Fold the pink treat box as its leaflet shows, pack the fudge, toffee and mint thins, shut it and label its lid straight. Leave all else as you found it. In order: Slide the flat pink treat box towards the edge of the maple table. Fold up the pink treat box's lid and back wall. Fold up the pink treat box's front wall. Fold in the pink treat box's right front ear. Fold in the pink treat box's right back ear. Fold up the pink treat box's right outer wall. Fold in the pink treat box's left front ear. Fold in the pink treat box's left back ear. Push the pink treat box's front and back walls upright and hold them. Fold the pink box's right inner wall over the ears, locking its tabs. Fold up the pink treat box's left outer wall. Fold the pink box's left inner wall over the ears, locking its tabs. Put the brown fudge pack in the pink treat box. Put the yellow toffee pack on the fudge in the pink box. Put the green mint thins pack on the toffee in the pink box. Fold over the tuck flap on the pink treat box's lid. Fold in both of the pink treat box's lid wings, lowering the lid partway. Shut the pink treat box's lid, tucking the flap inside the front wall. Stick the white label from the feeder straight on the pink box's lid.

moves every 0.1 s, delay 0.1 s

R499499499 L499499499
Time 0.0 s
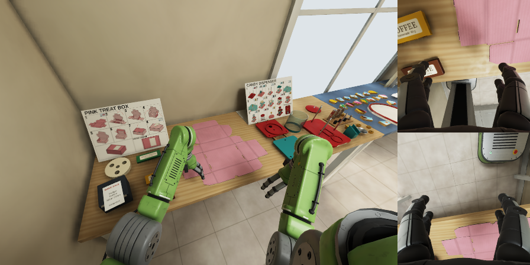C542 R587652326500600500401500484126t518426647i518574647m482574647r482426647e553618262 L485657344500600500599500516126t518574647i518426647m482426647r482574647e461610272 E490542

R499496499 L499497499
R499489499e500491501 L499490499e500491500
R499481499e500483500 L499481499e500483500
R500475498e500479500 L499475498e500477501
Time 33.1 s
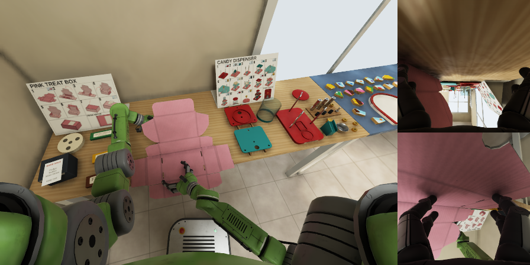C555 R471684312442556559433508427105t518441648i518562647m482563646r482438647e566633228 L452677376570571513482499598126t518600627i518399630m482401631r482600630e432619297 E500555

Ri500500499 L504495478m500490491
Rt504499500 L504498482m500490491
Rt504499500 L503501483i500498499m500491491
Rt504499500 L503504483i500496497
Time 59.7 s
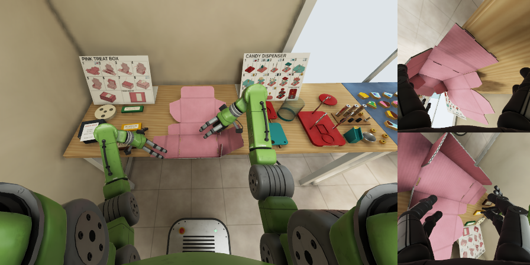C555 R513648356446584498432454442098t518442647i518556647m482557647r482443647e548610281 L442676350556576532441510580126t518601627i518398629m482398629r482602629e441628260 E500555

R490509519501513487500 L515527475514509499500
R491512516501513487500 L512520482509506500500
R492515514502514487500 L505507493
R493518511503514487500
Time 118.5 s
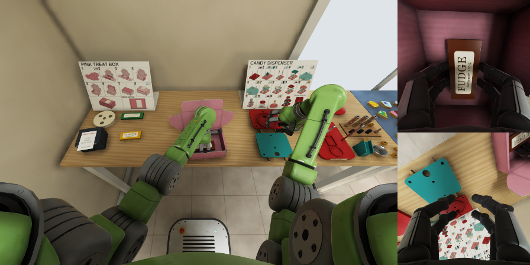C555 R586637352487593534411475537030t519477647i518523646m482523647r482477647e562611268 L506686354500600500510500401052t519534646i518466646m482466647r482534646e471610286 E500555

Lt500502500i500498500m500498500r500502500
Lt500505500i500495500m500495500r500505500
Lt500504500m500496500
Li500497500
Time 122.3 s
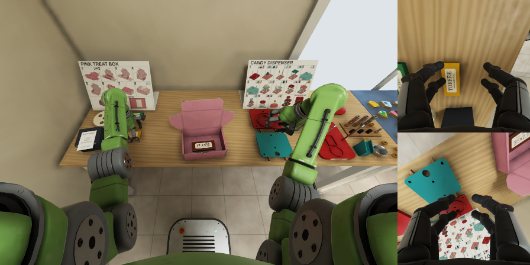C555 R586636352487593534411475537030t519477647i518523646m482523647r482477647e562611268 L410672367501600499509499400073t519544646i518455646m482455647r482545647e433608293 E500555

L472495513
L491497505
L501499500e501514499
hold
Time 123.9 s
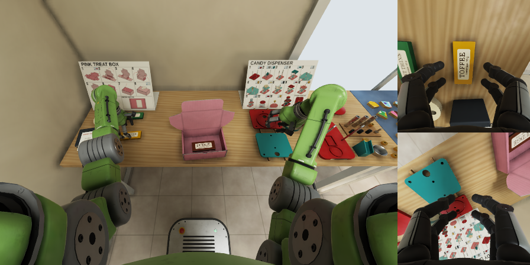C555 R586636352488593534411475537030t519477647i518523646m482523647r482477647e562611268 L398677373500600500510500401073t519544646i518455646m482455647r482545647e426605302 E500555

L500523500
L500511499
hold
hold
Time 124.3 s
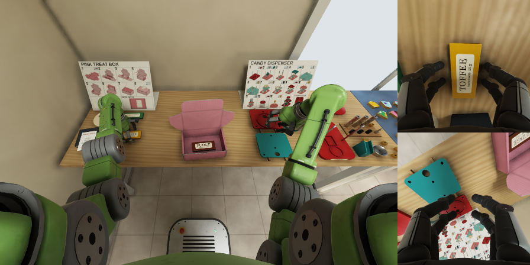C555 R586637352488593534411475537030t519477647i518523646m482523647r482477647e562611268 L398687374500600500510500400073t519544646i518455646m482455647r482545647e426608303 E500555

Lt500494500i500506500m500506500r500494500
Lt500488500i500511500m500512500r500489500
Lt500488500i500512500m500512500r500488500
Lt500488500i500512500m500512500r500488500
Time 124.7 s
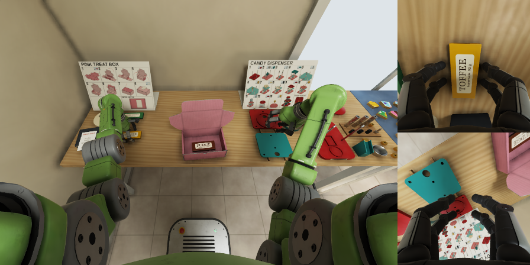C555 R586637352488593534411475537030t519477647i518523646m482523647r482477647e562611268 L398687374500600500510500400063t519539646i518460647m482460647r482540647e426608303 E500555

Lt500499500i500512500m500512500r500488500
Lt500499500i500501500m500505500r500495500
Lt500494498i500507498m500506498r500494498
Lt500488498i500512497m500512497r500487497
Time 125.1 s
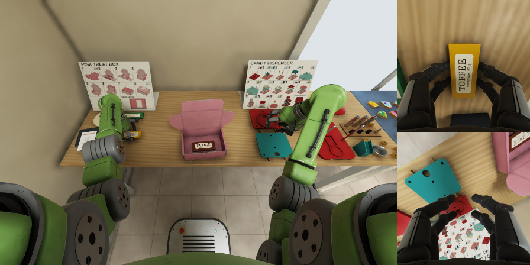C555 R586637352488593534411475537030t519477647i518523646m482523647r482477647e562611268 L398687374500600500510500400049t519533647i518468647m482468647r482532647e426608303 E500555

Lt500487497i500518496m500517496r500483496
Lm500517496r500483496
L500493498i500518496r500484496
L500481498
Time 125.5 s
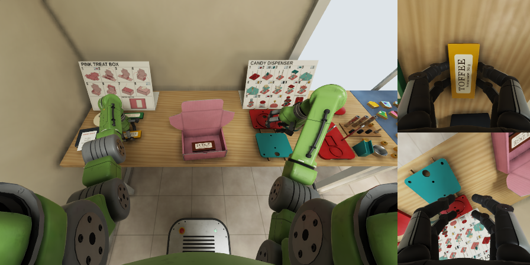C555 R586637352488593534411475537030t519477647i518523646m482523647r482477647e562611268 L398687374500600500510500400046t519530646i518468647m482469647r482531647e426608303 E500555

L500477499
L501486499
hold
hold
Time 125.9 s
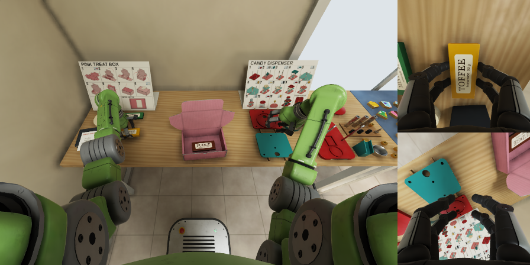C555 R586636352488593534411475537030t519477647i518523646m482523647r482477647e562611268 L398681373500600500510500400046t519530646i518468647m482469647r482531646e426607302 E500555

hold
L521493493501500500500
L541487486502501499500
L550484482502501499500
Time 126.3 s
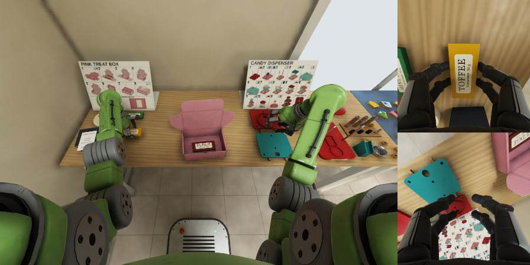C556 R586637352488593534410475537030t519477647i518523646m482523647r482477647e562611267 L404680372500600501510501400046t519530646i518468647m482469647r482531646e429607300 E500555

L550482481502501499500
L550484480501501499500
L548485480501501499500
L548485480501501499500
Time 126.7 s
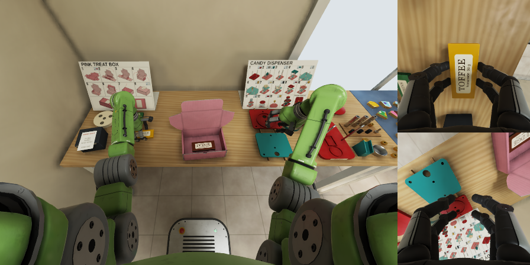C555 R586637352487593534411475537030t519477647i518523646m482523647r482477647e562611268 L424673365501600504508504400046t519530646i518468647m482469646r482531646e439611288 E500555

L548486479
L549487479
L549487480e515500482
Re500500501 L550488482e515505487
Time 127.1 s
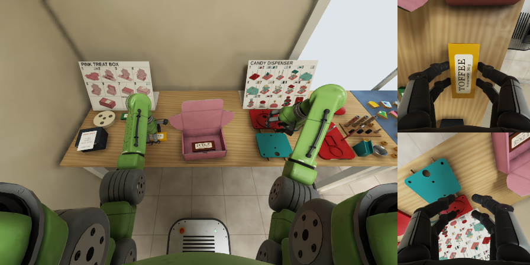C555 R586637352488593534411475537030t519477647i518523646m482523647r482477647e562611268 L445667356501600505507505400046t519530646i518468647m482469646r482531646e447611277 E500555

L551491485
L552493489
L552494492499499499500
L553497494498499500500
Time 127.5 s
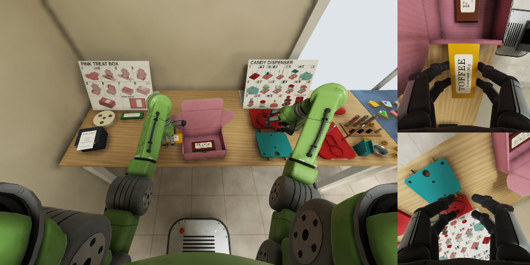C555 R586636352488593534411475537030t519477647i518523646m482523647r482477647e562610268 L466663351501600505507505400046t519530646i518468647m482469646r482531646e453611272 E500555

L554498498
L553500502498499500500
L552502506
L551504509499499500500
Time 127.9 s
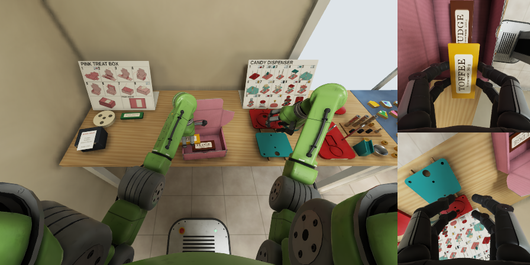C555 R586636352488593534411475537030t519477647i518523646m482523647r482477647e562610268 L492663351500600502509502400046t519530646i518468647m482469646r482531646e463607278 E500555

L547509510499499500500
L531525507
L513539503
L501539499500500499500
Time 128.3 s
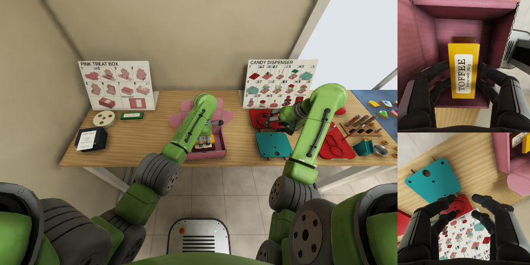C555 R585636352487593534411475537030t519477647i518523646m482523647r482477647e561610268 L505671354499600500510500401046t519530646i518468647m482469646r482531646e470606284 E500555

L498528499t500492498i500513497m500512497r500488497
L497515499t500497499i500504499m500504499r500496499
Lt500501500i500499500m500499500r500501500
Lt500501500i500499500m500499500r500501500
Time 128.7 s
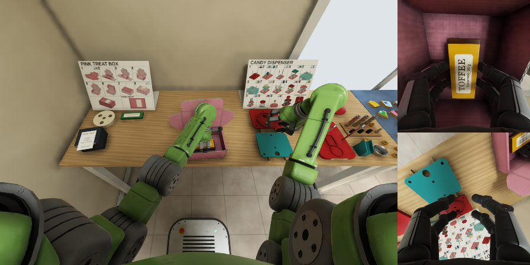C555 R586636352488593534411475537030t519477647i518523646m482523647r482477647e562610268 L506681354500600500510500401048t519531646i518467647m482468646r482532647e471611285 E500555

Lt500502500i500499500m500499500r500501500
Lt500502500i500498500m500498500r500502500
Lt500505500i500495500m500495500r500505500
Lt500504500i500496500m500496500r500504500
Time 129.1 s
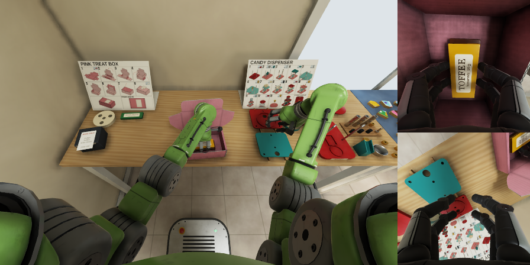C555 R586636352487593534411475537030t519477647i518523646m482523647r482477647e561610268 L506681354500600500510500401053t519534646i518465647m482466647r482534647e471611285 E500555

Li500498500
hold
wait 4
L498499498
hold
